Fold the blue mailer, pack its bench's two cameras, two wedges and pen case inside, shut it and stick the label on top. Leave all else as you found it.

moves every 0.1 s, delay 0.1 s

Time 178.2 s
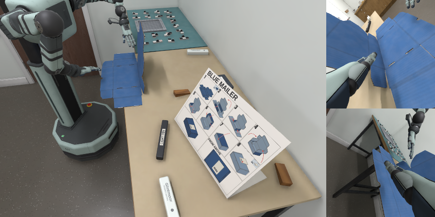C545 R398667481508599515550483585025t547587562i522620581m503629586r485621582e403567429 L445653563500600500453500588025t547413562i522380581m503371585r485378582e394598638

hold
L500499500 B500499501
R500500500 L501499499500501500500 B499498503
R500500500500501499500 L503499498 B498497504
R500499500500502499500 L504499498500501500500 B498496506
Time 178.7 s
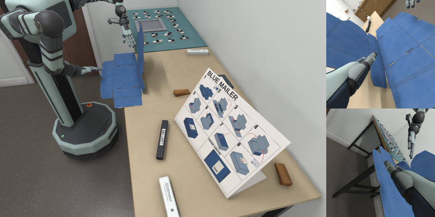C545 R399667481509599515549483585025t547587562i522620581m503629586r485621582e403567429 L445653563500600500454500589025t547413562i522380581m503371585r485378582e394596637

R500499500500502500500 L504499498500502500500 B498495508
R501500500500502500500 L506499497 B497494509
R501500501500502500500 L508500497500502499500 B496493510
R501500501500502500500 L508499497500503499500 B496492512
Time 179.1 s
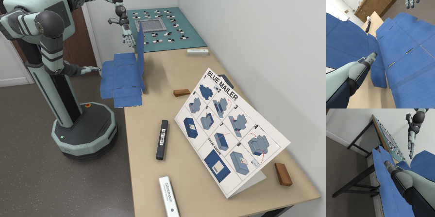C545 R398667481509599515550483585025t547587562i522620581m503629586r485621582e403567429 L445653563500600500453500588025t547413562i522380581m503371585r485378582e393593637

R501499501500503500500 L508499497500503500500 B496491514
R502500501500503500500 L510499496500503500500 B495490515
R503500501500503500500 L512499496500503500500 B495489516
R502500501500504499500 L512499495500503500500 B495489518
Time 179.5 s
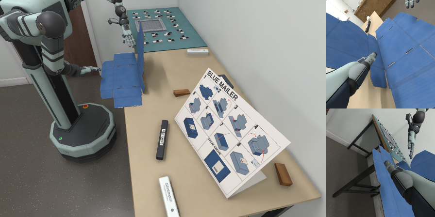C545 R398667481508599515550483585025t547587562i522620581m503629586r485621582e404568429 L445653563500600500454500589025t547413562i522380581m503371585r485378582e391585634

R502499501500504499500 L513499495500504499500 B494488519
R503500502500504500500 L514499496500504499500 B494487519
R503500502500504500500 L514499495500504500500 B494486520
R503500501501504500500 L515499494500504500500 B493486521
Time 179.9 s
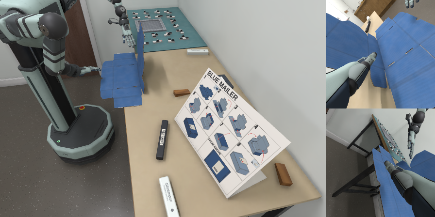C545 R398667481509599514550483585025t547587562i522620581m503629586r485621582e406568428 L445653563500600500454500589025t547413562i522380581m503371585r485378582e389575629

R503500501501504500500 L516499494500504500500 B493486522
R503499501500504500500 L516499494500504499500 B493486522
R503499502500504500500 L516499495500504499500 B493485522
R504500502500505499500 L516499495500505500500 B493485523
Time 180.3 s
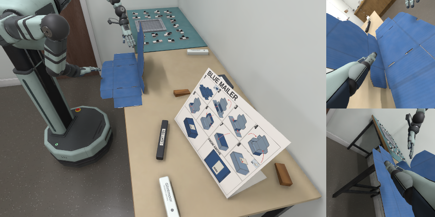C545 R398667481508598515550483585025t547587562i522620581m503629586r485621582e408569428 L444653562500600500454500589025t547413562i522380581m503371585r485378582e385569620

R503500502500505499500 L517498494500505500500 B493485523
R504500501500505500500 L517499493500504500500 B493485523
R503499502500504500500 L516499494500504500500 B493485523
R503499502500504500500 L516499494500505499500 B493485523
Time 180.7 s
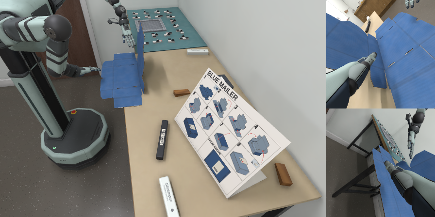C545 R398667480509598515550483585025t547587562i522620581m503629586r485621582e409570428 L444653562500600500454500589025t547413562i522380581m503371585r485378582e383567614

R503500501500505500500 L516499494500505499500 B493485522
R504500501500504499500 L516499494500504500500 B493486521
R504500501500504499500 L515499494500504500500 B493486521
R503500502500504500500 L515499495500504500500 B494486521
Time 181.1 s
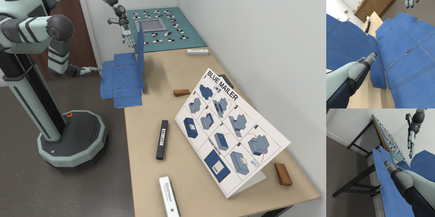C545 R398667480509598515550483585025t547587562i522620581m503629586r485621582e411570429 L444653562500600500454500589025t547413562i522380581m503371585r485378582e380566606

R502500502500504500500 L514499495500504500500 B494487520
R503500501500504500500 L514499495500504499500 B494488519
R502499501500504500500 L512499495500503499500 B494488518
R502499501500503500500 L511499496501503500500 B495489516
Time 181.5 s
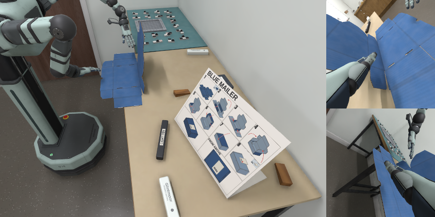C545 R398668480509599515550483585025t547587562i522620581m503629586r485621582e413571430 L444653562500600500454500589025t547413562i522380581m503371585r485378582e377566599

R502500501500503500500 L511499496501503500500 B495490515
R503500501500503499500 L510499496500503500500 B496491514
R501499501500502500500 L509499496 B496492513
R501499500500502500500 L508499497500502500500 B496492511
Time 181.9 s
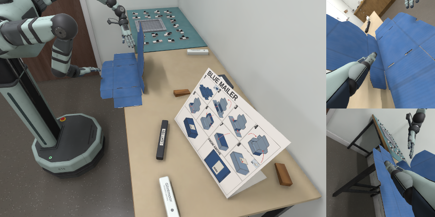C545 R398667480509599515550483585025t547587562i522620581m503629586r485621582e413570432 L444653562500600500454500589025t547413562i522380581m503371585r485378582e375567593

R501500500500502500500 L506499497 B497493510
R500500499500502500500 L504499497500502499500 B498495509
R500500500 L504500498 B498496507
L503500499500501500500 B498497505
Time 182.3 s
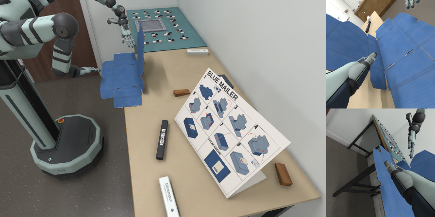C545 R397667480509599515550483585025t547587562i522620581m503629586r485621582e414570433 L444653561500600500454500589025t547413562i522380581m503371585r485378582e373568589

R500499500501501499500 L502499499 B499498503
hold
R499500499500500500500
R499500499
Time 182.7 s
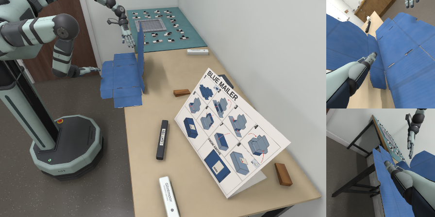C545 R398667480509598515550482585025t547587562i522620581m503629586r485621582e414571432 L444653562500600500454500589025t547413562i522380581m503371585r485378582e373568588

hold
hold
hold
Lt501500500r500499498
Lt510508505i499504506m500503503r500499499
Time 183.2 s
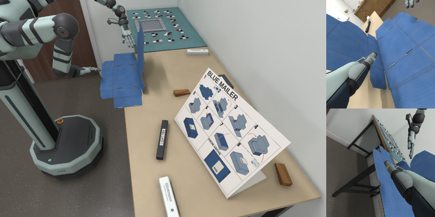C545 R398667480509598515550483585025t547587562i522620581m503629586r485621582e414570432 L444653562500600500454500589025t547413562i522380581m503371585r485378581e373568588

Lt519530518i498513513m500512510r501505505
Lt510555533i496525520m500521515r502512511
Lt481573537i496526517m500530515r503523517
Lt454570526i497518510m500526510r503521514
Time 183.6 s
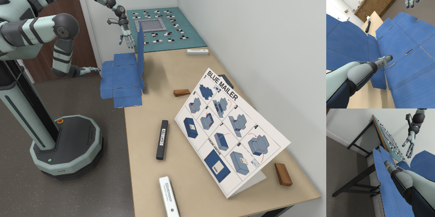C545 R398667480509598515550483585025t547587562i522620581m503629586r485621582e414570432 L444653562500600500454500589051t560460593i519402600m504392600r487390593e373568588

Lt453549510i499509504m500518505r502515508
Lt473526500m500509502r501511504
Lt492512497r501508502
R497501499 L500500494t495499500i500505501m500503500r500507501
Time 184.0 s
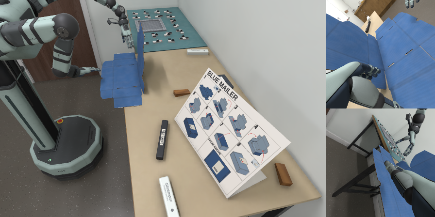C545 R398667480509598515550483585025t547587562i522620581m503629586r485621582e414570432 L444653562500600500454500589081t517507604i518411604m504410605r489407601e373568588

R489506500 L502503476t495493500i500508501m500506500r500508501
R482512501 L504506458500501500500t496492501i500507501m500509500r500509500
R481516501 L505506450500502500500t498494500i500506500m500505500r500506500
R484518502501500500500 L506506450m500505500r500505500
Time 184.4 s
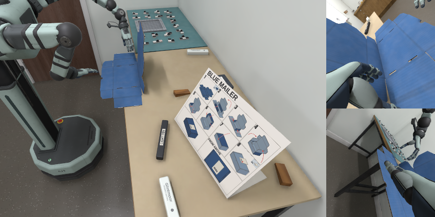C545 R393671480509599514550483585025t547587562i522620581m503629586r485621582e415578430 L445655549500600500454500589072t513502605i518418605m504417605r489417602e376569585

R488520504 L506506451500501500500t500497500i500502500m500501500r500503500
R492522506 L505508452500501500500t500488501i500506501m500504500
R496523507500499500500 L506512454500502500500t500501500i500500501m500502500
R498523507 L508518457500502500500t500503500i500499500e519518473
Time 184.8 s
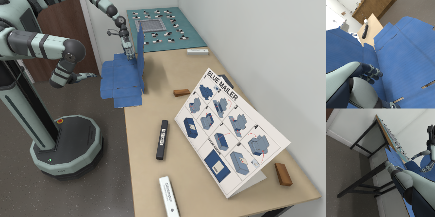C545 R389682483509599515550483585025t547587562i522620581m503629586r485621582e415595431 L449660526499600500457500590059t513494605i518424606m504421605r489420602e386571573

R498523507 L511527464500503499500e519529472
R500521507 L512533474500503499500
R510512507 L507526487
R519503508 L501516497
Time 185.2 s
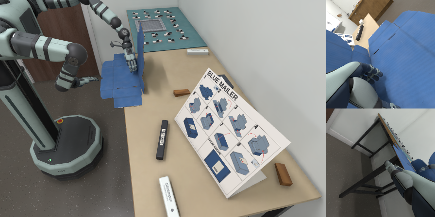C545 R389690486508599515550483585025t547587562i522620581m503629586r485621582e414600434 L453671514500600500460500592066t512500605i518421606m504421605r489421602e392581564

R523498508 L498512501
R520498507 L498512501
R512499504 Lm499500501
R505500501r500500501 Lt500494500i500503500m499501500
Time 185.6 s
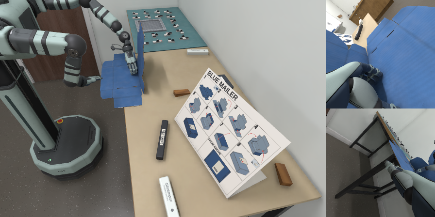C545 R398690489509598515550482585025t547587562i522620581m503629586r485621582e415592437 L454674513501600499460501592067t512501605i518422606m504423605r489421602e393585562

Lt501490501i500505501m500502501
Rr500501500 L497511503
Lt500491501i500504501m500500501
Lt500493501i500503500
R501499500r500500499 Lt500492501
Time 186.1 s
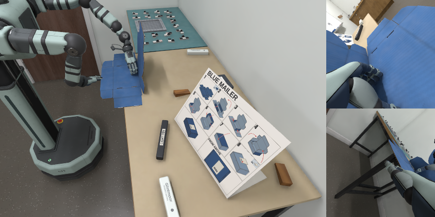C545 R399690489509598515550482585025t547587562i522620581m503629586r485621583e415591438 L454674513501600499460501592066t513501605i518422606m504423605r489421602e393585562

Lt500491501i500504500
Rr500499500
Rr500499500 Lt500492501
Rr500503497 Li500503500
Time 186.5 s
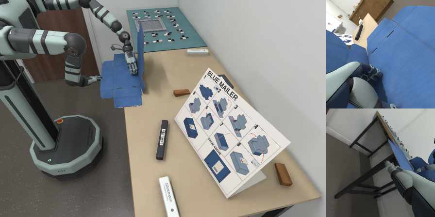C545 R399690489509598515550482585025t547587562i522620581m503629586r485618586e415591438 L454674513501600499460501592066t513502605i518422605m504423605r489421602e393585561

Lt500494500i500502500
hold
Rr500500499 L497512503t500495501
R499493500r500500499 Lt500495501i500501501m499499501
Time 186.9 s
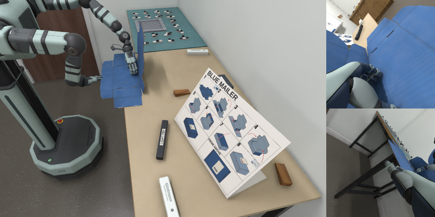C545 R399690489509598515550482585025t547587562i522620581m503629586r485621583e415591438 L454674513501600499460501592067t513502604i518422605m504423604r489421602e393585561

R497482500
R499476500m500501499r500499500 Lt500496500
R503474500m500501499r500503496 L497513503t500495501i500501500
R509474501500501500500 Lt500492501i500503500m499500501
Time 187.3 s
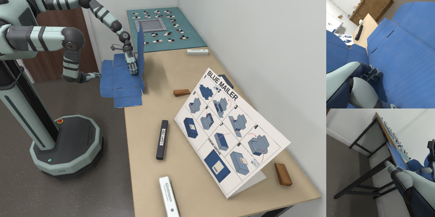C545 R398682489509598515549483585024t547587562i522620581m504628588r486617588e415585437 L454674513501600499460502592067t513502604i518422606m504423605r489421602e393585561

R514475502r499506492
R519478503m498501498r499507491 Lt500493501i500502500
R523482504m498501498r498507491
R526486505m499501498r497508490
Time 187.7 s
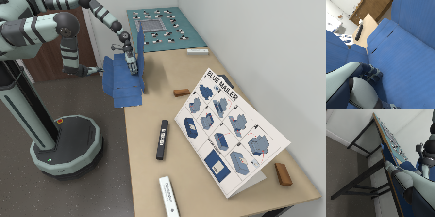C545 R404672490508599515549483585025t547587562i522620581m504629586r488616588e414571438 L454674513501600499460502592066t513502604i518423606m504423605r489421602e393585561

R528491505m501500500r495508489 Li500501500
R528496505m501500501r495508488 Lt500494500
R526501505r494508487
R524504505r494507488 Lm499499500
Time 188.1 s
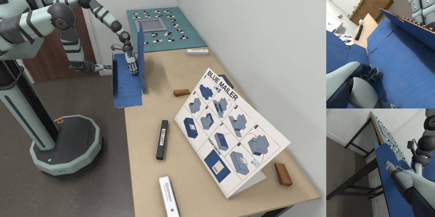C545 R414669492508598515549482585025t547587562i522620581m504630585r489619585e412564438 L454674513502600499460501592067t513502604i518422605m504423605r489421602e393585561

R522508503m500500499r494504490 Lt500495501
R521512502m500501498r493503493 Lt500496501i499500500
R519515502499501500500r493502497 Lm499499501
R513512502m500500499r493501500
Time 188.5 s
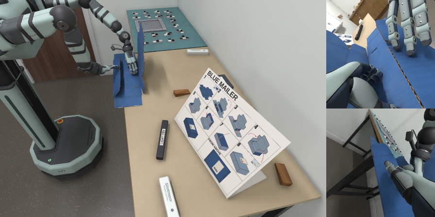C545 R423673493509598516549482585025t547587562i522620581m504628587r486625574e413566439 L454674513501600499460501592067t513502604i518422605m504423604r489421602e393585561

R507507501m499501499r495499502
Rm497501499r495498504 Lt500497500
R504505500r495497505
Rm496501498
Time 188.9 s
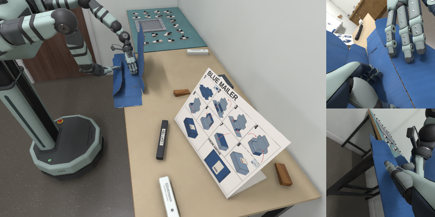C545 R424674494511598517549480585025t547587562i522620581m506630585r485627573e413569439 L454674513502600499460501592067t512502604i517422605m503423604r489421602e393586561

Rr495493508
Rm495500499r495495507
Rm495500499r495493509
Rm495501498r495494508
Rm495501497r495494508
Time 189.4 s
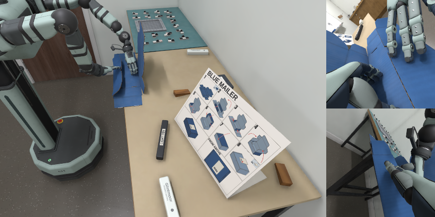C545 R424674494511598517548480585025t547587562i522620581m505628587r485626575e413569439 L454674513502600499460501592067t512502604i517422605m503423604r489421602e393586561

Rm495501497r495494508
Rm495501496r496493508
Rm494502495
Rm495502494r496492509
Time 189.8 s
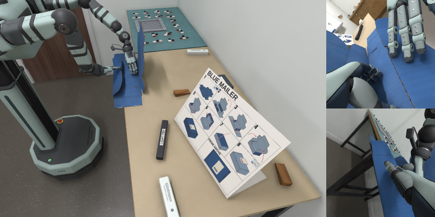C545 R424674494511598517548479585025t547587562i522620581m504629586r484626577e413569439 L454674513502600499460501592067t512502604i517422605m503423604r489421602e393586561

Rm496502494r496491510
Rm498501498r496490511
Rm502500502
Rm504499505r495489512
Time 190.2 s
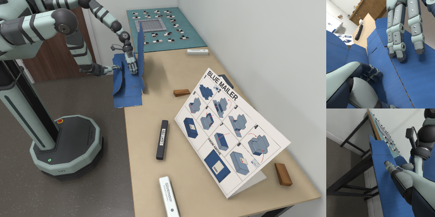C545 R425674494512598517549479585026t547587562i522620581m499631580r485625577e413569439 L454674513502600499460501592067t512502604i517422605m503423604r489421602e393586561

Rm504498505r495489512
Rr495490511
Rr495489512
Rr495488512
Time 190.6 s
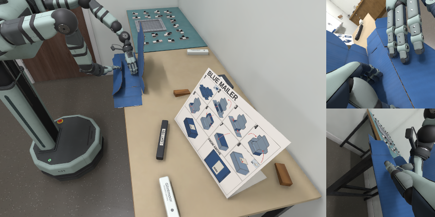C545 R425674494512598518549479585025t547587562i522620581m503630585r486625578e413569439 L454674513502600499460501592067t512502604i517422605m503423604r489421602e393586561

Rm501499502r495487513
Rr495486513
Rm500499501r494487513
Rm500501499r494486513
Rm500500499r494486514
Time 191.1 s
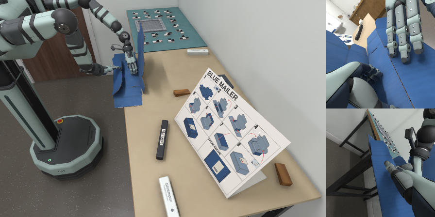C545 R425674494512598518549478585025t547587562i522620581m504628587r486624580e413569439 L454674513502600499460501592067t512502604i517422605m503423604r489421602e393586561

hold
Rm500501498
Rm499500500r494485514
Rr495484514
